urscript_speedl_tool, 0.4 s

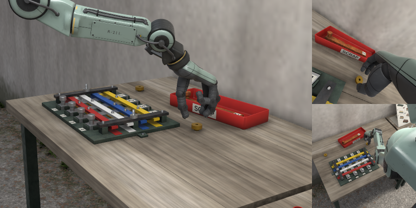R 118 456 1395, -1 100 1, 91 0 42, 41, tips 20 26 148, 31 86 150, 8 87 150, -13 49 80. Base. Camera 501, 0 30 95, 100 -1 0

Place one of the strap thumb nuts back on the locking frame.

speedl(in_tool([-0.013, 0.007, 0.017, 0.01, 0.00, 0.06]), a=5)
rq_move(163)
set_thumb([0.000, 0.000, 0.000])
set_index([0.000, 0.000, 0.000])
set_middle([0.000, 0.000, 0.000])
set_ring([0.000, 0.000, 0.000])
set_base([0.000, 0.000, 0.000])
